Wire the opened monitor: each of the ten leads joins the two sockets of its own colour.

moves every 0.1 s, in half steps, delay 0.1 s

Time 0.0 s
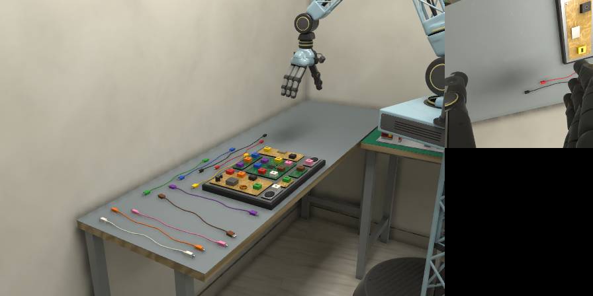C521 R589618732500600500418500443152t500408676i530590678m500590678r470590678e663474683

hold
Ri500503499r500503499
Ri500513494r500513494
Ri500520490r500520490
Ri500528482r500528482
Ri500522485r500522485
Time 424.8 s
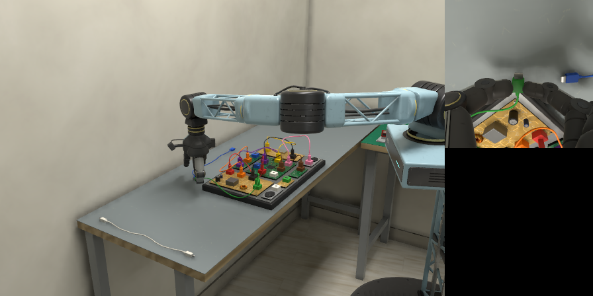C521 R478673625500600499483501599012t500480658i530625657m500515659r470621660e554586540

R500502500
R501506502
R501514502503498501500
R503518501502498506500
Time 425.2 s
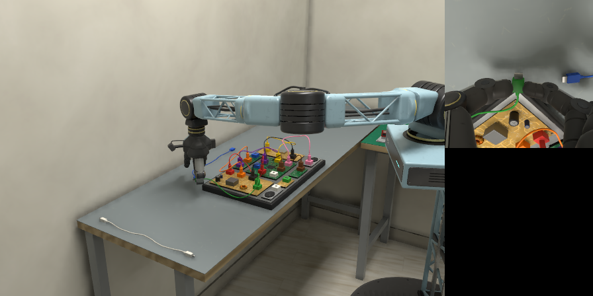C521 R478674625500600500483500599012t500480658i530625657m500515659r470621660e554586540

R502520499502500512500
R503520501503500520500
R503518501502500529500e519496464
R502514499502502535500e519496464
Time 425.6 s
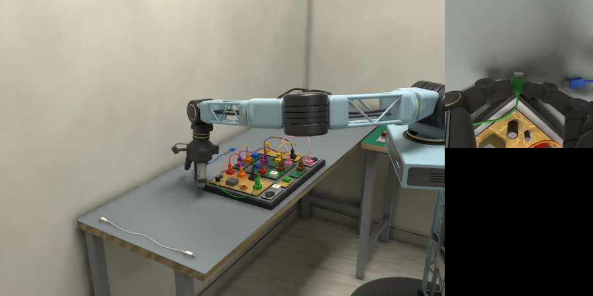C521 R477678625489599501483497598012t500480658i530625657m500515659r470621660e555586536

R502514499501502534500e521496463
R504514499502502531500e517496471
R504512501501502523500e512502479
R503504501501502515500
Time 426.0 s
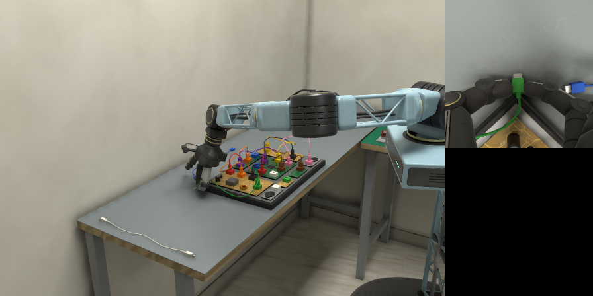C521 R477680625465594501485493599012t500480657i530625657m500516660r470621660e560585529

hold
R502502499
hold
hold
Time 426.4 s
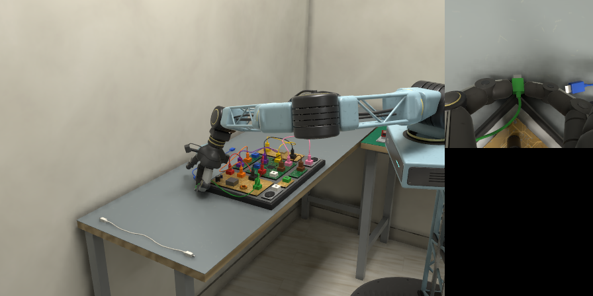C521 R477681625462593502486492599012t500480657i530625657m500516660r470621660e560585528

Rt500508497i500498502m500487494r500501498
R499500498498500501500t500516491i500494505m500475484r500498501
R495496498t500522486i500492507m500466475r500494504
R490492497499500496500i500492506r500494505
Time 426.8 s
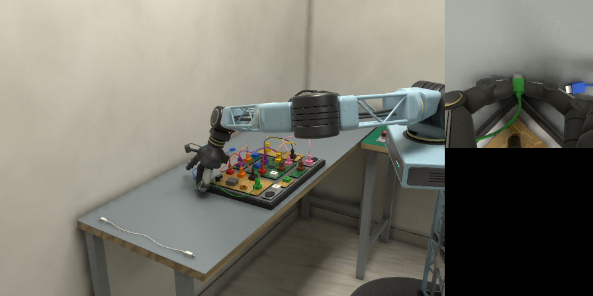C521 R477681625462593501486493599010t500481657i530620661m500515659r470615665e560585528

R479482495499498485500t500522486i500492506r500496503
R468474494499498473500i500492506r500498502
R464468493499498460500i500492505r500498501e473506550
R466468495500498456500i500492505r500498501e466514562
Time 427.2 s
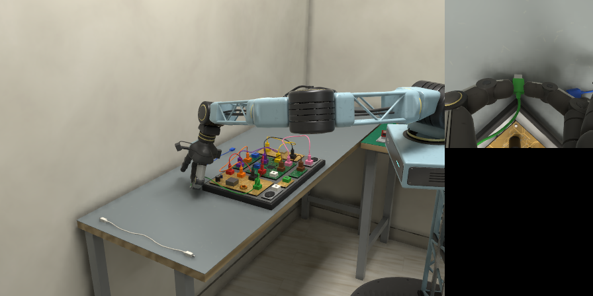C521 R471676623479598500484496599010t500482657i530611668m500515659r470609669e556584535

R475476496500498462500i500492505r500498501e470514559
R483482500498500475500i500492505r500495503
R493492498498500488500
Rr500495503
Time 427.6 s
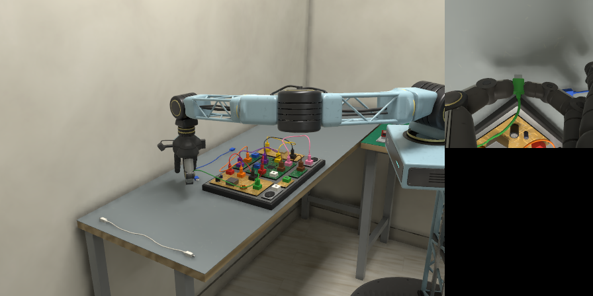C521 R468672623500600500483500599010t500482657i530601674m500515659r470605672e552586544

hold
hold
Ri500508495r500509494
Ri500518488r500518488
Ri500520487r500518487
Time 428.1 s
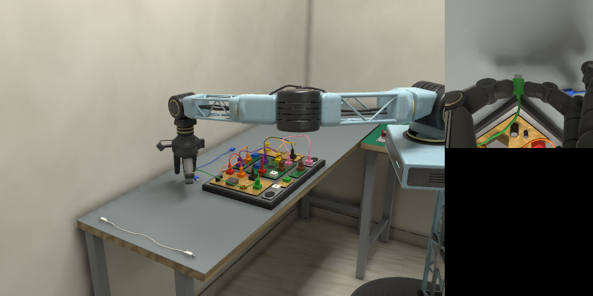C521 R468672623500600500483500599010t500482657i530603673m500515659r470606671e552586544

Ri500518486r500516487
Ri500512490
hold
hold
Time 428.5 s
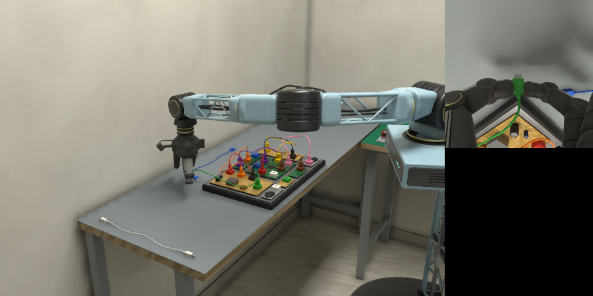C521 R468672623500600500483500599010t500482657i530621660m500515659r470624657e552586544

hold
hold
R504486501500504500500
R513468500501510497500
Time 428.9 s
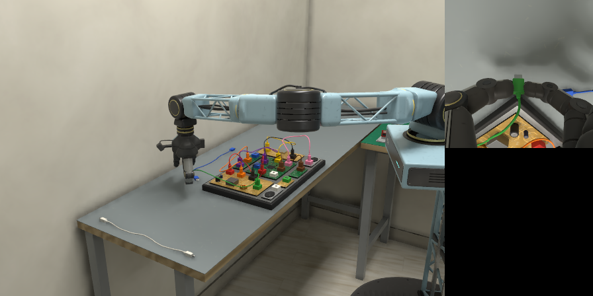C521 R468672623500600500484500599010t500482657i530626655m500515659r470626656e552585544

R525440500501520496500e510474486
R539416502500528494500e515460482
R553398501499538492500e517450481
R564388501501548489500e519444483
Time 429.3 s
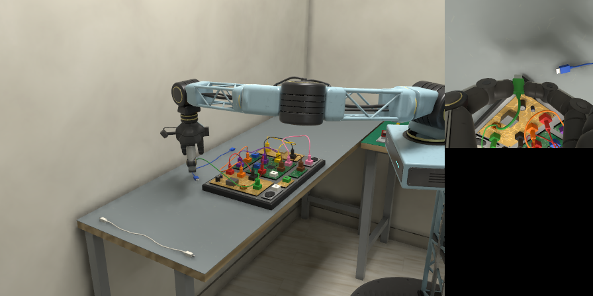C521 R474658623502600500500500600010t500482657i530626655m500515659r470626656e554580541

R578394500499560485500e518450485
R594406502496570482500e519452487
R604422500492578482500e516460490
R610438500490582482500e514464493
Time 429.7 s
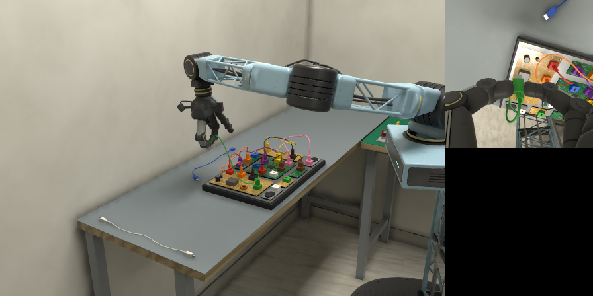C521 R495635622511599494551500586010t500482657i530627655m500515659r470626656e559567536

R613456501488584483500e513472494
R614470501486584484500e511474496
R614486499483586487500e508478499
R614500501482586489500e506482500
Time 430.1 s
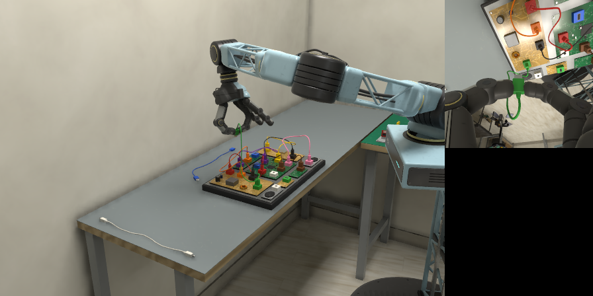C521 R518628622510597477592500540010t500482657i530627655m500515659r470626656e562561534

R614508501480586492500e504486501
R614512499479584495500e504486501
R612516500480584498500e504486505
R608522499481580500500e504482505
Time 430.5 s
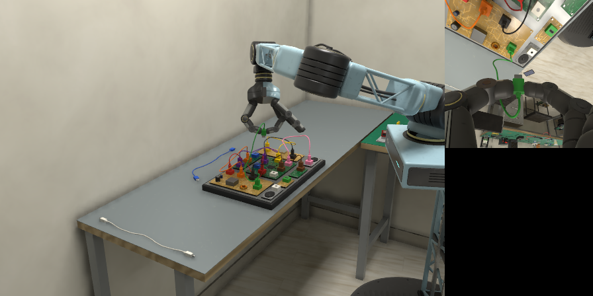C521 R539630622496593463599499486010t500482657i530627655m500515659r470626656e563558534

R589542501485566501500e513450514
R568564500490550501500e525414529
R542590500494530500500e518420545
R521604499497514499500
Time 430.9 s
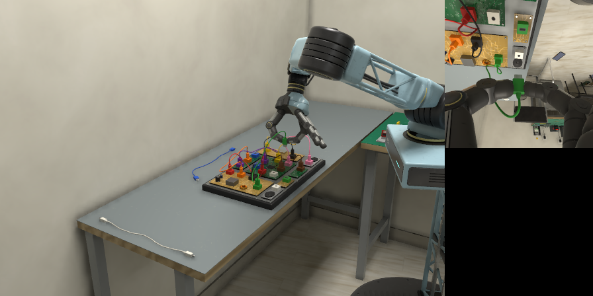C521 R555640621475588460583498445010t500482657i530627655m500515659r470626656e566548538

R506600500
R502584499e468552511
R503556501e477542506
R501532502e487522500
